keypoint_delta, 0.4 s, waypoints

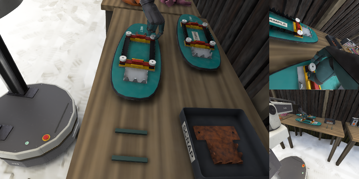R 135 414 749, -1 100 -1, 66 1 -75, 31, tips 15 24 122, 24 69 122, 7 70 123, -7 28 65, -17 31 56. Base. Camera 1338, 8 73 68, 99 -10 0

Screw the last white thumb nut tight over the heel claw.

R498501500481499461524499539t500500500i500502500m500501500r499501509l499500510 B500500500
